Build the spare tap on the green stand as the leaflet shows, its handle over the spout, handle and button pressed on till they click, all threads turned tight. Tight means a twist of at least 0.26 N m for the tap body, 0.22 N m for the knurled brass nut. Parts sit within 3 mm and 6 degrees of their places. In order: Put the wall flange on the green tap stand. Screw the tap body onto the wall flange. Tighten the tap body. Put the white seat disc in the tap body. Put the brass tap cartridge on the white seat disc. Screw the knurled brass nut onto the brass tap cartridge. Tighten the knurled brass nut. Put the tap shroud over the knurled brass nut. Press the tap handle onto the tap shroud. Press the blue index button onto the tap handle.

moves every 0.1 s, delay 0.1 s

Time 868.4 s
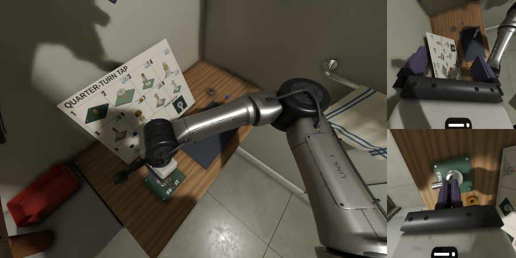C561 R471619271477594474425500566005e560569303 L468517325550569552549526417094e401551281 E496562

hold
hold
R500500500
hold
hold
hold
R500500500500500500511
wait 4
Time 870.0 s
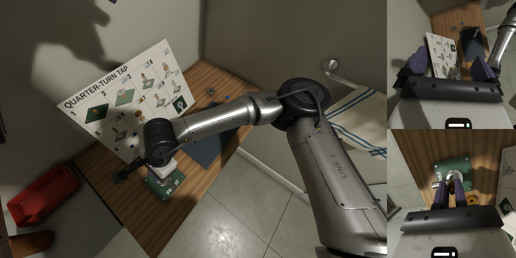C561 R471617271477594474425500566016e560568303 L468517325550569552549526417094e401551281 E496562

R502490513512498501536
R503498519516498501500
R505505526517497499500
R507512533515494495500
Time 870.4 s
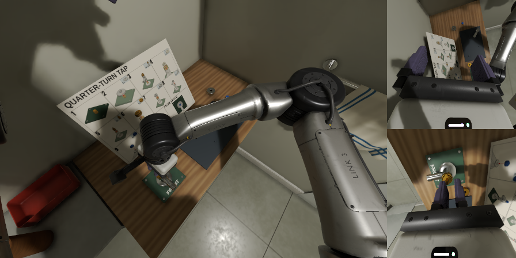C561 R471612276476597489424489564019e561562302 L468517325550569552549526417094e401551281 E496562

R509518538512492492500
R510524538507490489500
R509527534502490488500
R507528525498492489500
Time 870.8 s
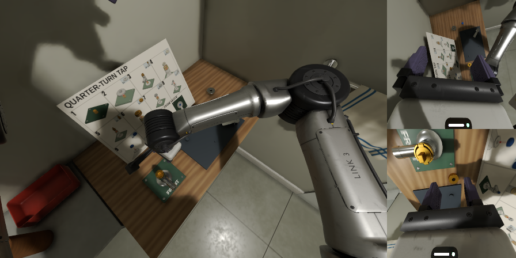C561 R474618290485599504417485554050e561561302 L468517325550569552549526417094e401551281 E496562

R505526516496494492500
R504521509498496495500
R502516505
R500510502
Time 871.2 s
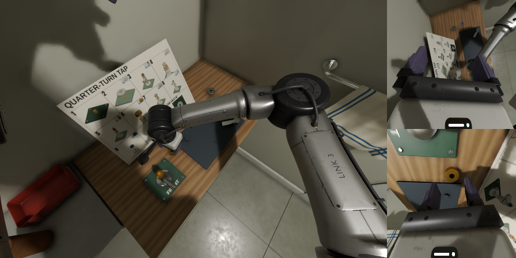C561 R477631300500600500410500544052e557566302 L468517325550570552549526417094e401551281 E496562

R500505501
hold
hold
hold
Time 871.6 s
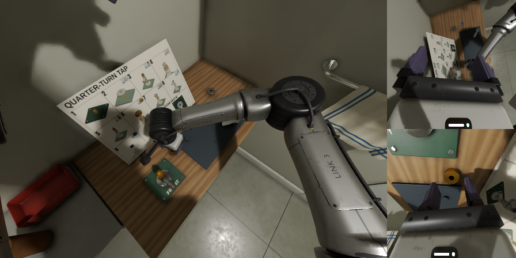C561 R478634300500600500410500543052e557568302 L468517325550569552549526417094e401551281 E496562

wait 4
R499504500
R499509499
R499514499e496505500
R500518499
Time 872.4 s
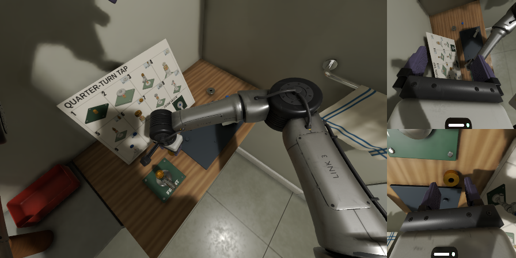C561 R477635300500600500410500543052e557569302 L468517325550569552549526417094e401551280 E496562

R500517500
R500515500
R500510500
R500506500
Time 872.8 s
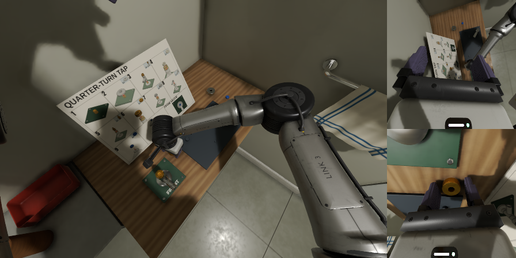C561 R477643300500600500410500543052e555572302 L468517325550570552549526417094e401551281 E496562

hold
R500501500
R500500500500500500460
R500500500499500500460
R500500500499500500460
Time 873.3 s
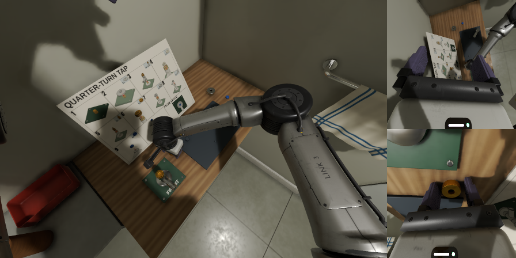C561 R477644300500600500410500543052e555573302 L468517325550569552549526417094e401551281 E496562

R500500500500500500500
R500500500500500500460
R500500500500500500464
hold
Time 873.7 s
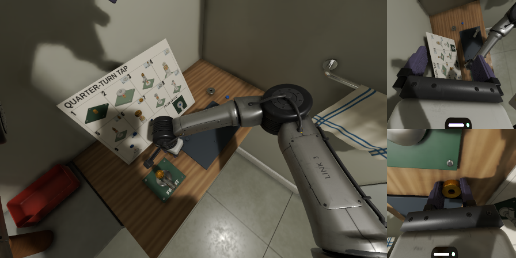C561 R477644300500600500410500543035e555574302 L468517325550569552549526417094e401551281 E496562

hold
R500491500
R500481499500499500500
R499469497502495502500
R497462494505489504500
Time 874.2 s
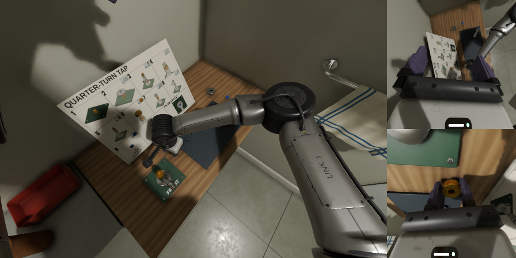C561 R477640300500600500410500543035e556571302 L468517325550569552549526417094e401551281 E496562

R495461487507480506500
R494465480508472506500
R494471476507468503500
R495476475505466499500
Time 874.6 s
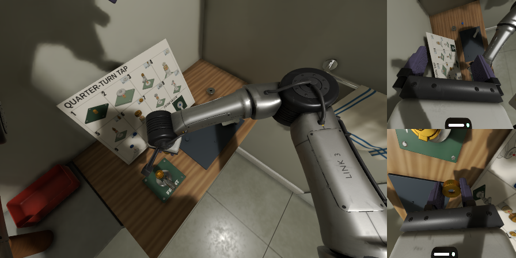C561 R475624294491599508402490515035e559561302 L468517325550569552549526417094e401551280 E496562

R495481475504465497500e490482497
R495484475503466496500
R495487475500467493500
R496490475496468491500
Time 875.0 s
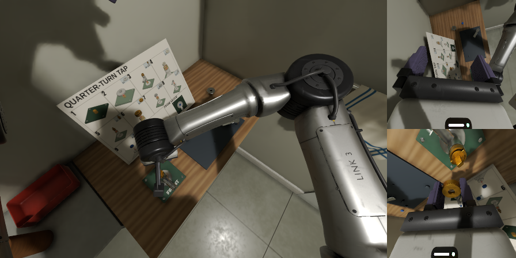C561 R473615284489599510407493464035e555554301 L468517325550569552549526417094e401551280 E496562

R497495478495471491500
R498499482495476493500
R499507488496485496500
R500512494498494498500
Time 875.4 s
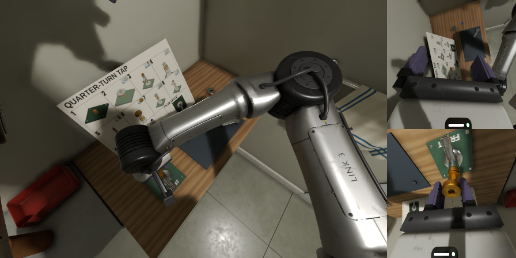C561 R472612275498600502428500431035e549553300 L468517325550570552549526417094e401551281 E496562

R500510498500498500500
R500506500
R500503501
hold
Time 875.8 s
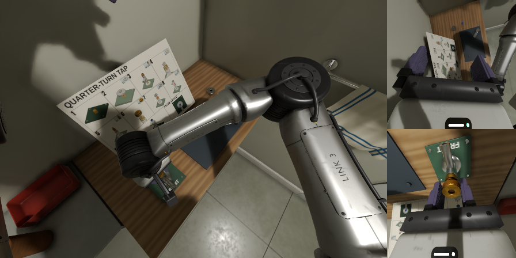C561 R472616272500600500435500424035e547555301 L468517325550570552549526417094e401551281 E496562

hold
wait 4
R500502500
R500504500
R500505500
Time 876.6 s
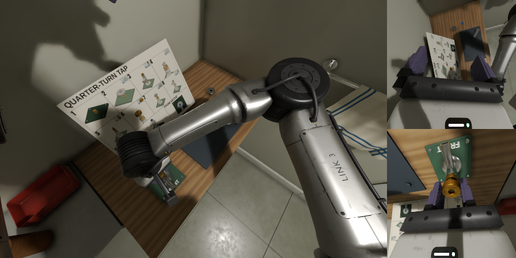C561 R472617273500600500435500424035e547556301 L468517325550569552549526417094e401551281 E496562

R500505500501500501500
R501504499504500504500
R502503498507500507500
R502503499505500506500
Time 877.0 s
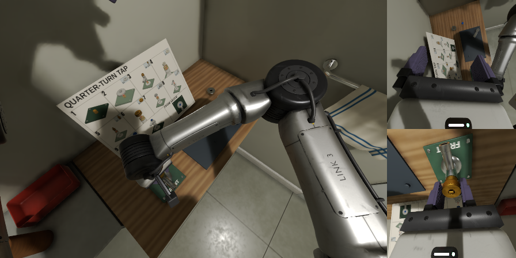C561 R472619272498600502435500424035e548557301 L468517325550570552549526417094e401551281 E496562

R500503500
R499503501
hold
R499500501
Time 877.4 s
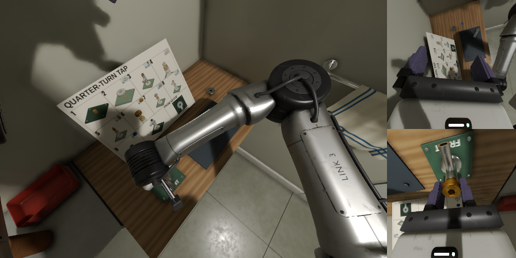C561 R472620272492599506435500424035e549557301 L468517325550569552549526417094e401551281 E496562

R498500501
R499500501499500498500
R500500500497500496500
R500501500495500495500
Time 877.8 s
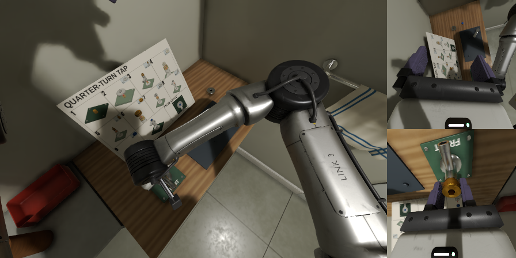C561 R472621273494600506435500424035e548557301 L468517325550570552549526417094e401551281 E496562

R500501499495500495500
hold
hold
R501500500
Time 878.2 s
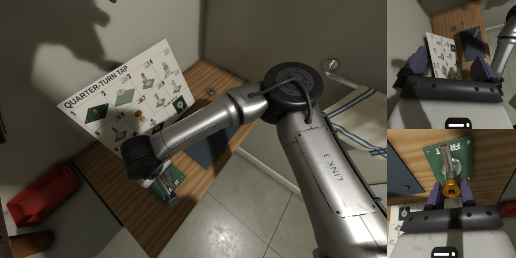C561 R472621272500600500435500424035e547558301 L468517325550570552549526417094e401551281 E496562

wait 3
R500501500
R500502500
R500503500
R500502500500504499500
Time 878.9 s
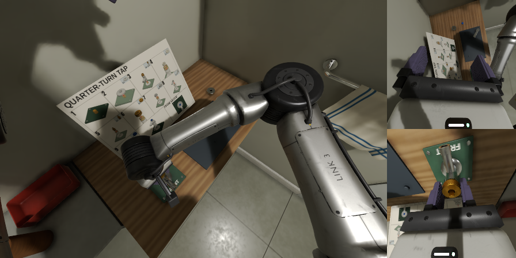C561 R472621272500600500435500424035e547558301 L468517325550569552549526417094e401551281 E496562

R500501500500524499500e497496499
R500501500500546500500
R500501500500556500500
R500501500500558500500
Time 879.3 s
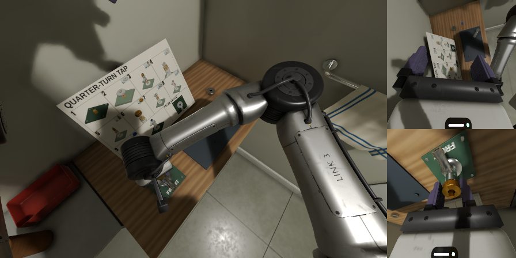C561 R472622272500600500413500451035e546558301 L468517325550569552549526417094e401551281 E496562

R500501501500558500500e499494499
R500501501500558499500
R501501501501559499500
R501501500501559499500
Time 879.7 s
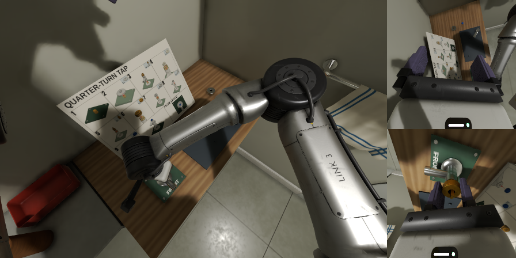C561 R472622272500600499406500535035e546556300 L468517325550569552549526417094e401551281 E496562

R501501500500558500500
R501501500500558500500
R501501500500558499500e499493499
R501501500500558499500
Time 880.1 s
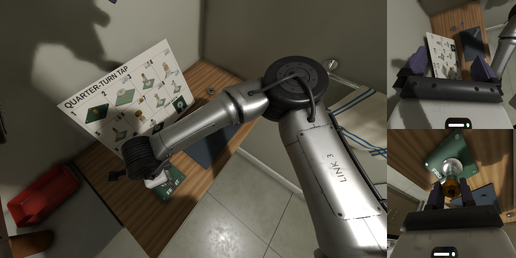C561 R472622272500600500467500594035e546554300 L468517325550570552549526417094e401551280 E496562

R501500500500558499500
R501500500500558500500
R501500500500558500500e499491498
R501500500500558499500
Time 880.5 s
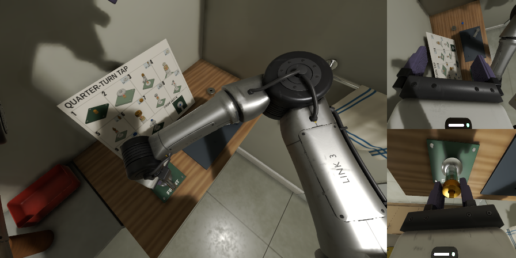C561 R472622273500600500551500586035e545552300 L468517325550569552549526417094e401551281 E496562

R501499500500558499500
R501499500500559500500
R501499500500559500500
R501499500500558499500
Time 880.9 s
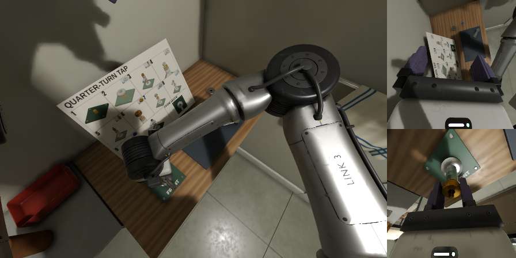C561 R472622273500600500599500516035e545548299 L468517325550570552549526417094e401551281 E496562

R501498500500558499500
R501498500500555499500e496487496
R500498500500540499500
R500498500500525499500
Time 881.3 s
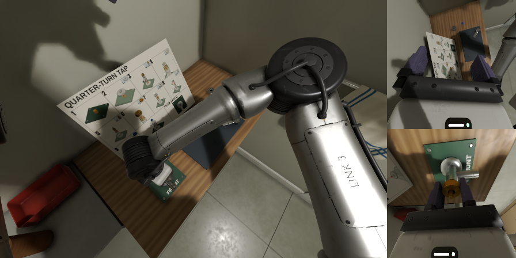C561 R472622273500600500582500443035e544545298 L468517325550570552549526417094e401551281 E496562

R500498500500517500500
R500498499500515500500e486465484
R500498498500515499500e469433464
R500498499500515499500e463432455
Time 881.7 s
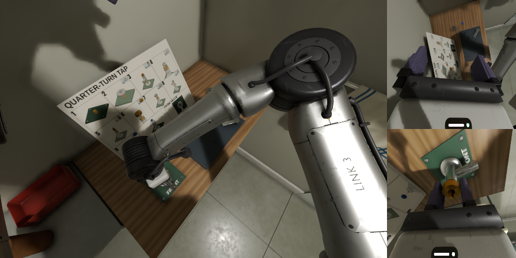C561 R472622272500600500553500415035e541538295 L468517325550569552549526417094e401551280 E496562

R501498500500515500500e468450458
R501498500500512500500e478470470
hold
hold
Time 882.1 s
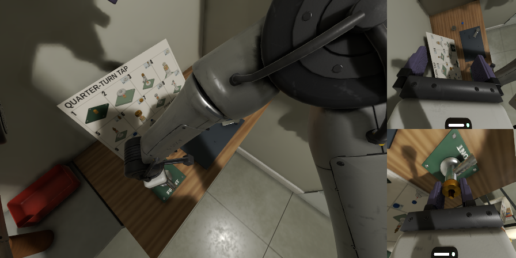C561 R472622273500600499534500406035e528516278 L468517325550570552549526417094e401551281 E496562

hold
R500500500500500500500
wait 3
R501500500500500500510
hold
hold
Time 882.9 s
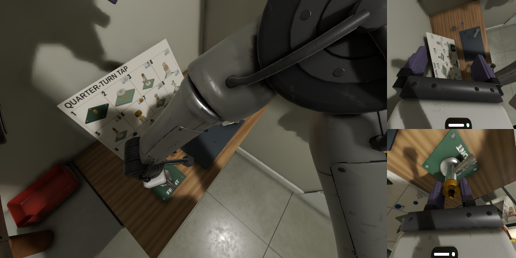C561 R472622272500600500533500406035e527516278 L468517325550569552549526417094e401551281 E496562

hold
hold
hold
R499499500500491500500
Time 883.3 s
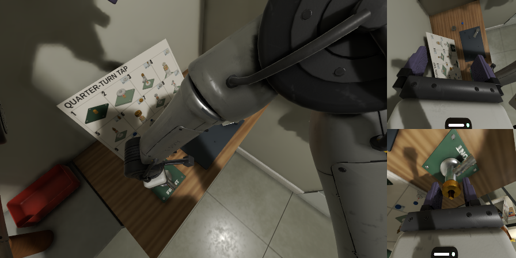C561 R472622272500600500533500406045e527516278 L468517325550569552549526417094e401551281 E496562

R500499500500468500500
R500499501500449500500
R500499501500441500500
R500499500500440500500
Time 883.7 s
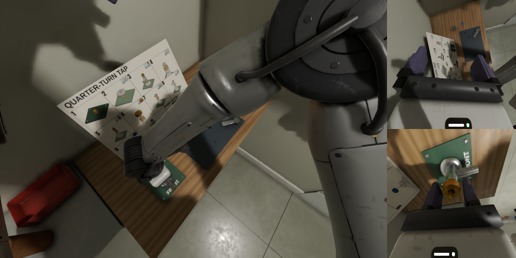C561 R472622273500600499577500436045e530519282 L468517325550569552549526417094e401551280 E496562

R500500500500440500500
R500501500500441500500
R500501500500441500500
R500500500500440500500
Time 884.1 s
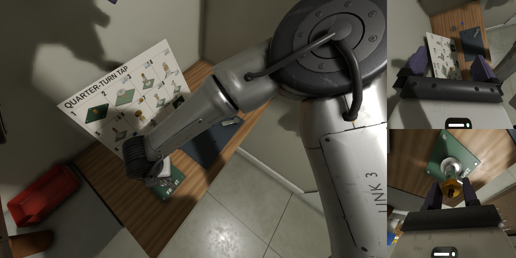C561 R472622273501600500598499520045e536528289 L468517325550569552549526417094e401551281 E496562

R500500500500440500500e508514509
R500500500500441500500
R500500499499441500500
R500501500499440500500e505514506
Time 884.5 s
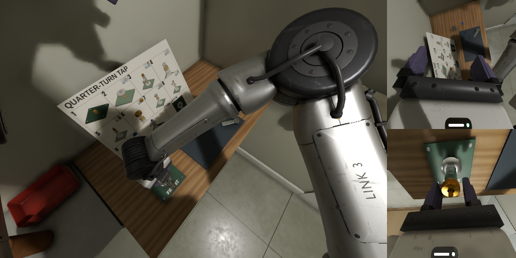C561 R472622273501600500546499589045e539535293 L468518325550569552549526417094e401551281 E496562

R500501500500440501500
R500500500500440500500
R500500500500441500500
R499500500499441500500e503510504
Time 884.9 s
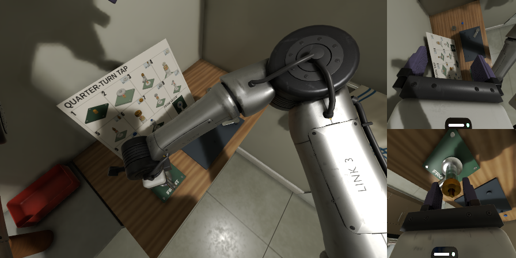C561 R472622273500600500469500595045e542541296 L468517325550569552549526417094e401551281 E496562

R500500500499440500500
R500501500500440500500
R500501500500440500500
R500500500500440500500e502507502
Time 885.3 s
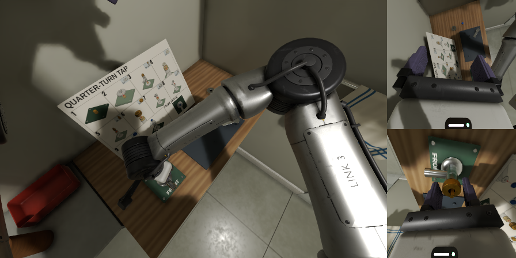C561 R472622273500600500406500535045e544546298 L468518325550569552549526417094e401551281 E496562

R500500500500441500500
R500500500500450500460
R500500500499472500460
R500500500500492500460
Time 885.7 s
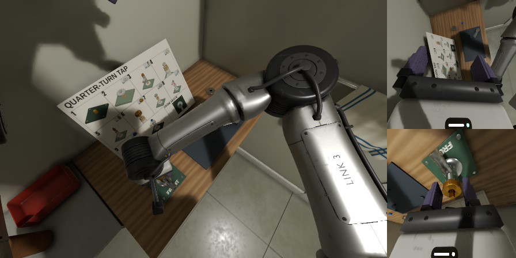C561 R472622273500600500414500449045e544549299 L468517325550570552549526417094e401551281 E496562

hold
R500500500500500500460
hold
R501500500500509500500
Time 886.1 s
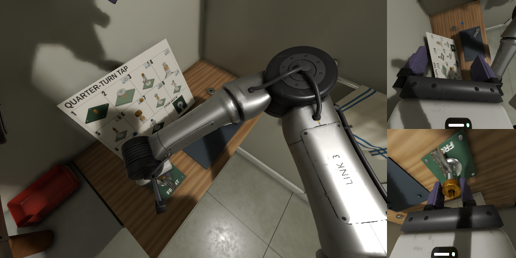C561 R472622273500600500415500447035e545550299 L468517325550570552549526417094e401551281 E496562

R501500500500531500500e498493498
R501500500500550500500
R501500500500557500500
R501500500500558500500
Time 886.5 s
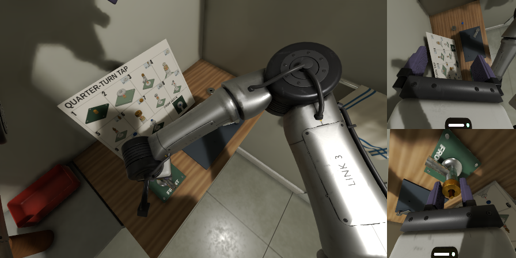C561 R472622272500600500400500496035e544548298 L468517325550570552549526417094e401551281 E496562

R501500500500558500500e496489496
R501500500500558499500
R501499500500558499500
R501499500500558500500
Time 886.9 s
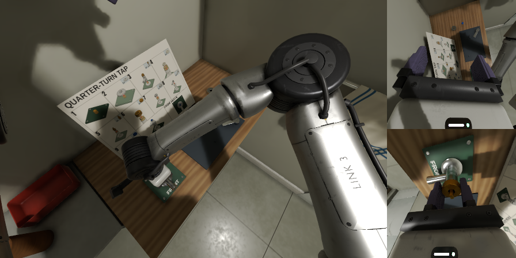C561 R472622272500600500432500574035e543544297 L468517325550570552549526417094e401551281 E496562

R501499500500558500500e496487495
R501499500500558499500
R501499500500558499500
R501499500500557499500
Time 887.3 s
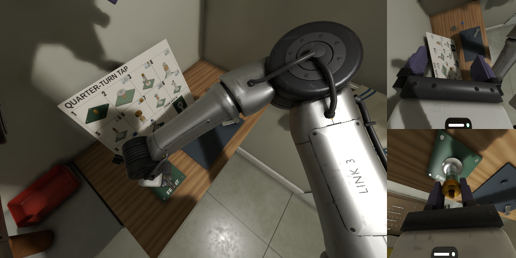C561 R472622272500600500513500599035e541539295 L468517325550570552549526417094e401551281 E496562

R501499500500557499500e494484492
R501499500500558500500
R501499501501558500500
R501499501500557499500
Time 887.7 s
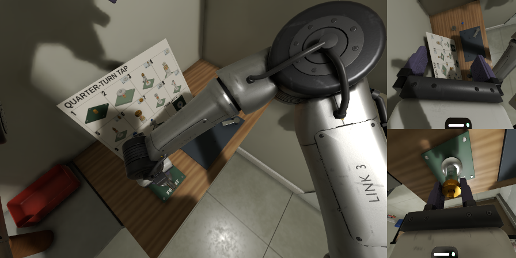C561 R472622272500600500584500555035e539533292 L468517325550570552549526417094e401551281 E496562

R501498500500558499500
R501498500501558499500e488480486
R501498501501558499500
R501498501500557499500
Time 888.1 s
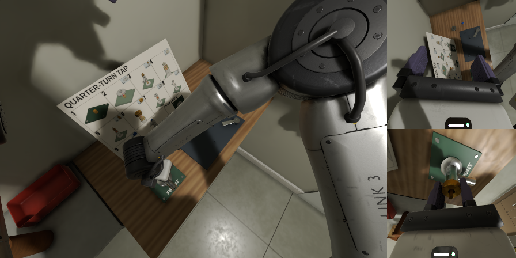C561 R472622272500600500596500472035e535526288 L468517325550570552549526417094e401551281 E496562

R501498500500557499500
R501498501500549499500
R501498501500527499500
hold
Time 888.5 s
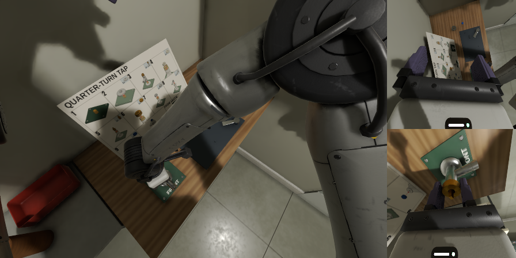C561 R472622273500600500551500414035e530519282 L468517325550570552549526417094e401551281 E496562

hold
R501498501500500500510
hold
hold
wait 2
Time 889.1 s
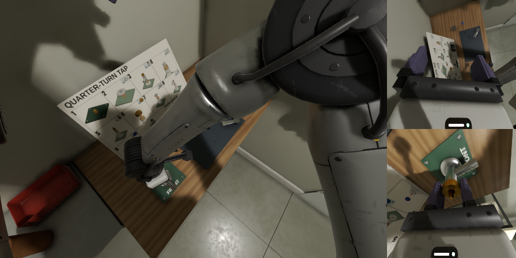C561 R472622273500600500549500413038e529518281 L468517325550570552549526417094e401551281 E496562

hold
R499500499500498500500
R500500499500480500500
R500500500500456500500
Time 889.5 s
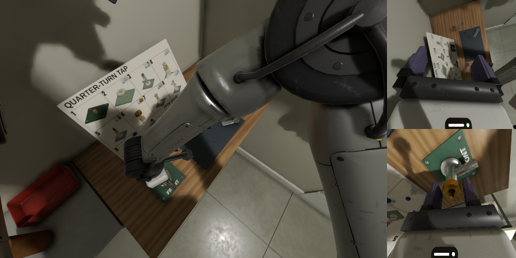C561 R472622273500600500550500413045e530518281 L468517325550569552549526417094e401551281 E496562

R500500500500443500500
R500501500500441500500
R500501500500440500500
R500500500500440500500
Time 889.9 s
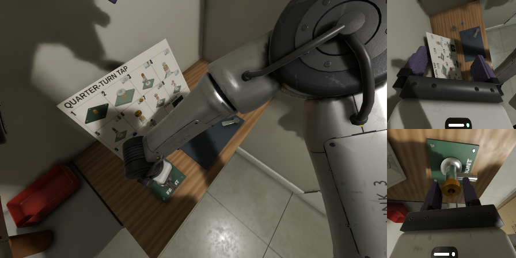C561 R472622273500600500596500471045e535525287 L468517325550569552549526417094e401551280 E496562

R500500500500441500500
R500501500500441500500e507514509
R500501500500440500500
R500500500500440500500
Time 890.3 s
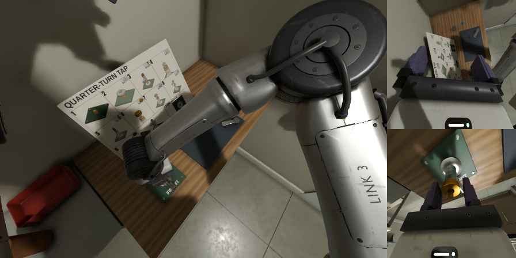C561 R472622273500600500588500547045e539533292 L468517325550569552549526417094e401551281 E496562

R500500500499441500500
R500500500499441500500e505512505
R500500500500440500500
R500500500500440500500
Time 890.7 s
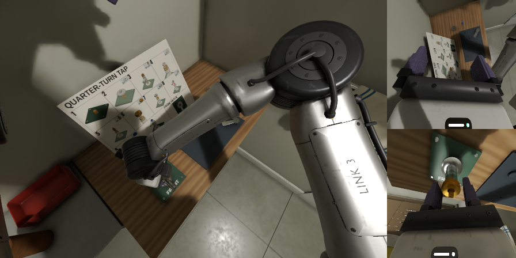C561 R472622273500600499507500600045e541539295 L468517325550569552549526417094e401551280 E496562

R500501500500441500500
R500501500500441500500e503510504
R500500500499440500500
R500500500499440500500
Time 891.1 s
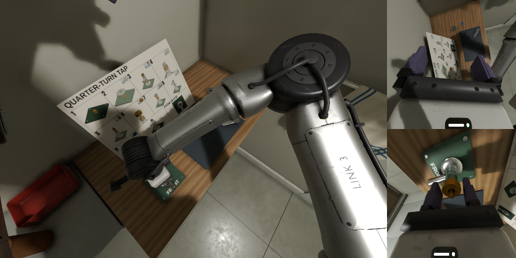C561 R472622273500600500427500568045e543544297 L468517325550569552549526417094e401551281 E496562

R500501500500440500500e502508502
R500500500500440500500
R500500500500440500500
R500500500500442500460e502506502
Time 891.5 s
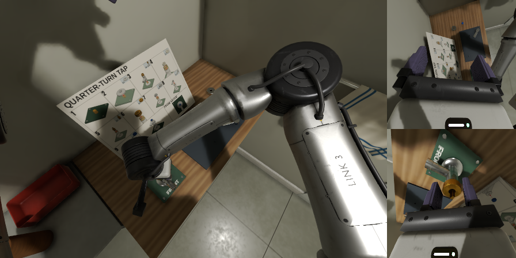C561 R472622273501600500401501485045e544548299 L468517325550570552549526417094e401551281 E496562

R500500500500461500460
R499500500499484500460
hold
R500500500500500500460
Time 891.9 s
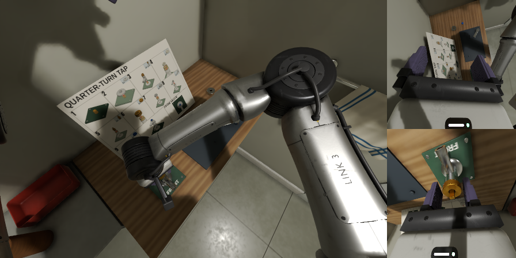C561 R472622273500600500426500433044e545550299 L468517325550569552549526417094e401551281 E496562

R501500500501501500465
R501500500500502500500
R501500500500520500500
R501500500501544500500
